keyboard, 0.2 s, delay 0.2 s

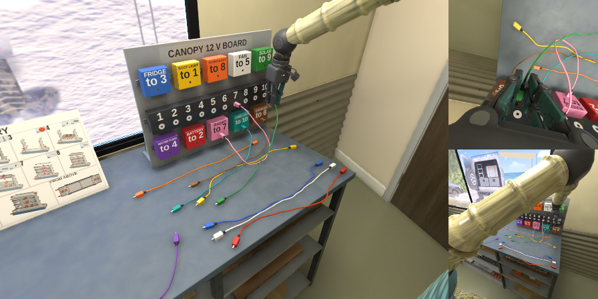R 194 374 942, -8 99 13, -85 0 -53, 14. Camera 1439, -1 55 84, 100 3 0

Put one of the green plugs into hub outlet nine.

> a1 w3 x14
